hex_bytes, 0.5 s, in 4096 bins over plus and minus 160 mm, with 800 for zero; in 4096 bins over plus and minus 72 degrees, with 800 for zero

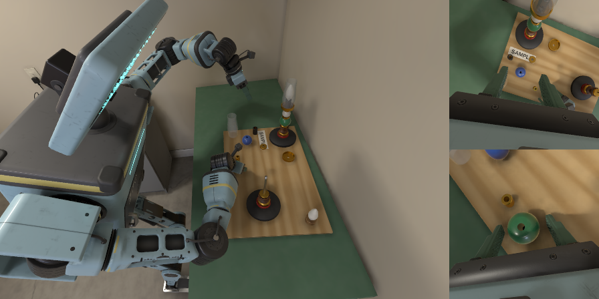R -10 801 621, 26 81 52, 89 2 -46, 77. L 55 523 802, 40 91 6, 16 -1 -99, 58. Base. Camera 1598, -6 74 67, 100 8 0

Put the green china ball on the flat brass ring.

7FC7FD80280480D80187F800800800800800800788800800800
